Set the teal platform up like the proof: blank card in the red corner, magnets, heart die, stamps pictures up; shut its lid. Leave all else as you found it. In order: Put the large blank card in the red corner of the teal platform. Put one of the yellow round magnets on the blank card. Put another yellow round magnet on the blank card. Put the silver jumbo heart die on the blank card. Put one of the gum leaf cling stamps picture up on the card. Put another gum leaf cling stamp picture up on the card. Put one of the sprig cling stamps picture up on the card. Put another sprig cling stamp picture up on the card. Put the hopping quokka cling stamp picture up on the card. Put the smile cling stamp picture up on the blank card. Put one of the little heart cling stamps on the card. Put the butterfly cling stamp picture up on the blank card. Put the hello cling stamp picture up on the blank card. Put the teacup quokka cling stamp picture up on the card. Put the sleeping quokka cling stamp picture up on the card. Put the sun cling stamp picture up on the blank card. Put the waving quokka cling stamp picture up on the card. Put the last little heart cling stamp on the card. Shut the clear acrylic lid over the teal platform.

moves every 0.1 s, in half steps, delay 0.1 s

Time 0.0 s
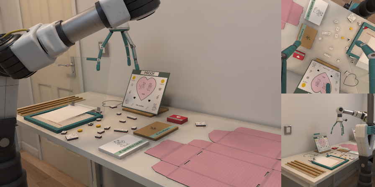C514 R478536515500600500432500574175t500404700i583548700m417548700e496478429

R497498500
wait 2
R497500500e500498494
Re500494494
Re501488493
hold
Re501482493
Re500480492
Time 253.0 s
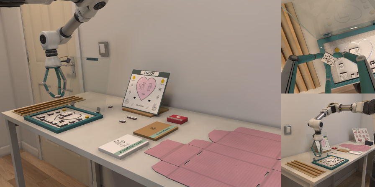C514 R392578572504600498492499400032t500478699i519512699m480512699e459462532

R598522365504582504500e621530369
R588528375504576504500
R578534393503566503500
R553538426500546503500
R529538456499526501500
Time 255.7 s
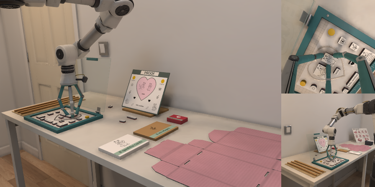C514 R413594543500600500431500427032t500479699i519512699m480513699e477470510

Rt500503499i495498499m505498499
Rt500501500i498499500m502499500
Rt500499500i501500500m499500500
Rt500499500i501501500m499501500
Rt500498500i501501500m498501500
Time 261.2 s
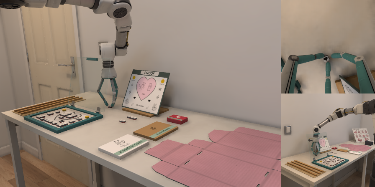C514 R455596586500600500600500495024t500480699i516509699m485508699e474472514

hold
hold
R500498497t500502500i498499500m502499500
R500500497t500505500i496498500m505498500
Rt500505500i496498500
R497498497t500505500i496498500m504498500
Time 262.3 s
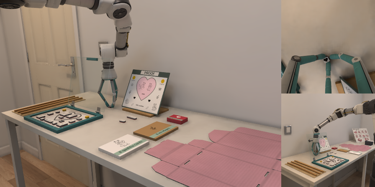C514 R455597586500600500600500495016t500484699i509506699m486509700e474472514

Ri496497500
Ri496497500
Ri499500500m502499499
Rt500504499i496498498m506496498
R498494496
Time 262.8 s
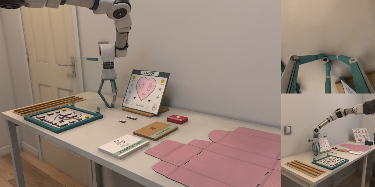C514 R455597586500600500600500495013t500483699i505503700m486508699e474472514

R498482496t500504499i496498498
R500462494500502500500
R509430481497508503500
R522404463493518507500m505497498
R542386438485532514500
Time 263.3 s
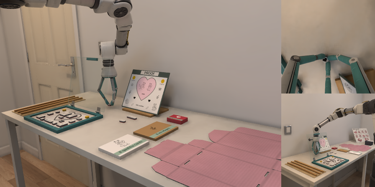C514 R456590584499600500600501493011t500484699i504502699m487507699e478469509

R556380416480544517500
R565386397475554518500t500504499
R566398385473564516500t500505499i496498498m506496498
R561422366471578511500i495498498
R552450353470592503500
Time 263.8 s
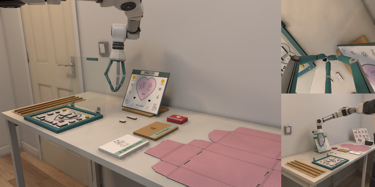C514 R467568566486598488591508459011t500484699i504502699m488508699e488466487

R533482344471604493500e527510365
R510506342472612486500e518516366
R471522356474616482500
R435532372475618480500
R393536398478608480500
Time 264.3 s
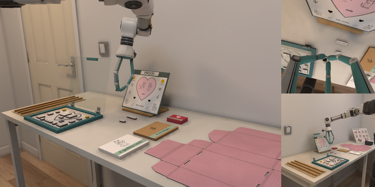C514 R470566535480597484537492408010t500484699i504502699m488508699e492468460

R364536426483594480500e500498473
R344532464492568482500e500502524
R334528496501544484500
R331526523506524487500
R331524536509510487500
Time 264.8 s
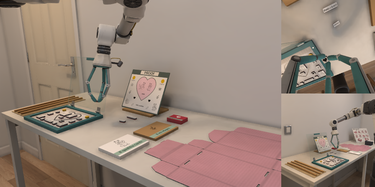C514 R443574524485598487483484403010t500484699i504502699m488508699e492467465

R332524543511504488500
R332524546512502487500
R332524546514502488500e428504696
R334524544514500488500e404506699
R346528539512500489500e393506681
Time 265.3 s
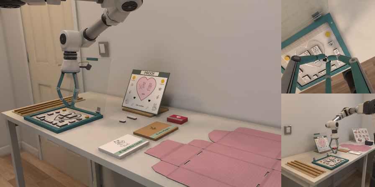C514 R409579534495600495479493403010t500484699i504502699m488508699e480467505

R366534533509500490500t500505498i496498499m506495498
R405540522
R445540510
R479528503503500500500
R494514497
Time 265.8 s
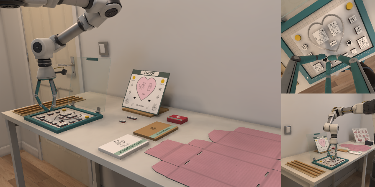C514 R388587541501600499479499402010t500485699i504502699m487508699e463471528

hold
hold
hold
R499508499500506500500
R500518500500510500500
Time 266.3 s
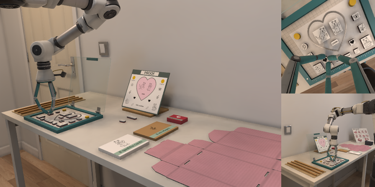C514 R388589541500600500478500402010t500485699i504502699m488508699e463471528

R500526500500510500500
R499526499
R499520499
R498514496
hold
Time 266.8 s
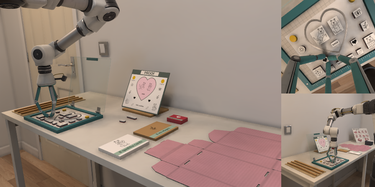C514 R388594541500600500474500403010t500485699i504502699m488508699e462474529

hold
R499498499
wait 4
R499500499
hold
hold
hold
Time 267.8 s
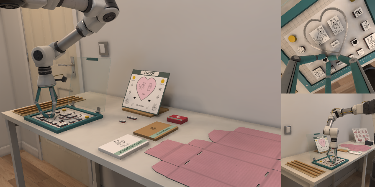C514 R388594541500600500474500403010t500485699i504502699m488508699e462474529

hold
Rt500502499i498499499m503497498
Rt500499500i500500501m500500501
Ri501501500m499501500
Rt500499500i502501500m499501500
Rt500498500m498501499
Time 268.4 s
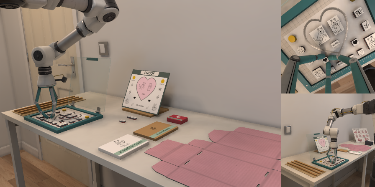C514 R388594541500600500474500403014t500483699i505503699m486509700e462474529

Rt500497500i503501500m498501500
Rt500497500i505503500m497501500
Ri510506500
Rt500500501m499500500
Rt500501501
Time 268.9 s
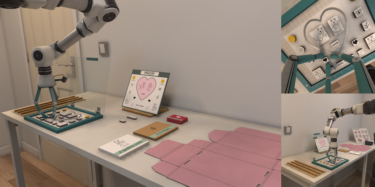C514 R388594541500600500474500403024t500480699i513508699m483510699e462474529

R499490499i502501500
R499478499
R501452496500498500500
R507424493499492501500
R518396489499482501500e551452452
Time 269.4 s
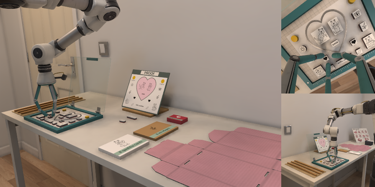C514 R388590541500600500474500403026t500481700i517510699m483510699e463473528

R530374487497472503500e564448431
R541360481495464503500e573446415
R547354478493458505500
R551352476493454505500
R551354476493452505500
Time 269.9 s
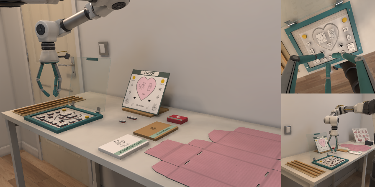C514 R396561538497600497500497400026t500481700i517510699m483510699e477462510

R550362478493454505500
R544374478495458506500
R536396481496466504500
R526422486497474503500
R516450491497484500500
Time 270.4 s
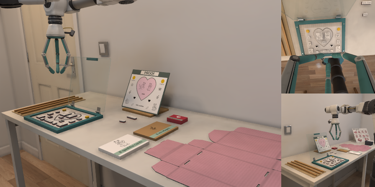C514 R405537534495600493527495404026t500481700i517510699m483510699e485461495

hold
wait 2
R497498497
hold
R499498499t500497500i503501500m498501500
R505494510t500492500i507504500m493504500
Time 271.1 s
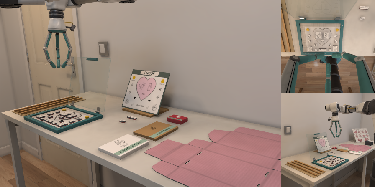C514 R407534533495600492531493405026t500480700i517510699m483510699e485461494

R515486525503498500500t500487500i512507500m488507500
R531476552505498497500t500489500
R547466580508498497500m494503500
R561456606508500497500
R570448622508502497500
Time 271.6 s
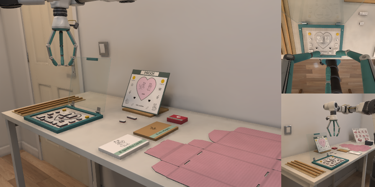C514 R412530543496600494532496405055t500466700i529517699m471517699e485460494

R576442631
R578442632504502496500e483476533
R576462631504502496500e481476539
R572490626507500495500e478480542
R558524603507500495500
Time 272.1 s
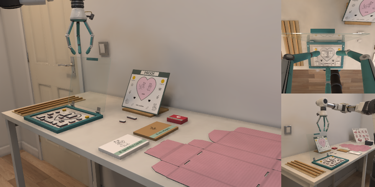C514 R428521570498600497530498405055t500466700i529517699m470517699e482456502

R541548574507500495500
R516562533
R494560500
R473540473
R458516454
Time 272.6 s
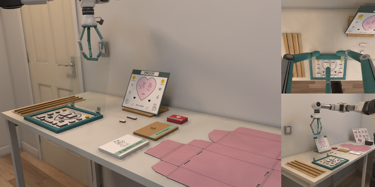C514 R435530582500600499530499405055t500466700i529517699m470517699e480457505

R443498438
R432492426
R423496415501500499500
R420502409503500497500
R417512407505500494500
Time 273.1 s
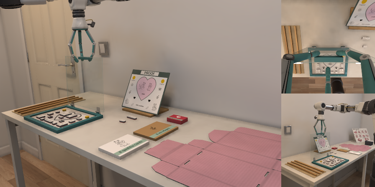C514 R423532569501600501530501405056t500466700i530517699m470517699e482458502

R417520407510500492500e497494500
R416532408514500488500e490492518
R419540411515500486500
R422548413516500485500
R425556416516500485500m502499500
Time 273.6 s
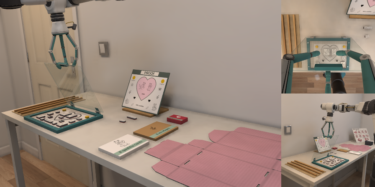C514 R406538551508599509530506405057t500466700i530517699m469518700e478456508

R426566420516500485500
R431572424516500485500m503499499
R434580430516500485500m504498499
R441586434516500485500
R446594438518500486500m504498499e373552612
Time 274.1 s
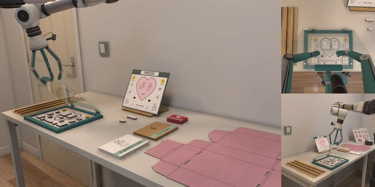C514 R393553537520596521532514406057t500466700i530517699m469518700e460459531

R450598445518500486500m504498499
R458600451516500488500
R464600459514500488500
R473590467511500491500m503498499e415588531
R480580477e441568514
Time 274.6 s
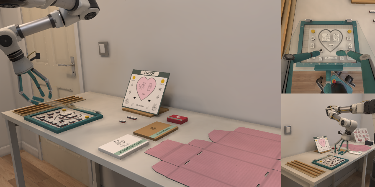C514 R385573528529590532534521408056t500466700i530517699m470518700e432477547

R488564484m503497499
R492552488
R494540492
R495532493
R494528495
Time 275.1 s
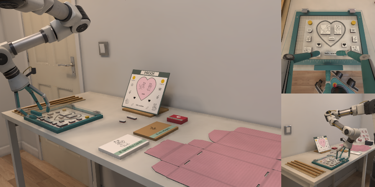C514 R383586526531589534534523409055t500466700i530517699m471517699e426485548

R494526492
R492524490m502499500
R489522488
R485516484
R482510481m503499499
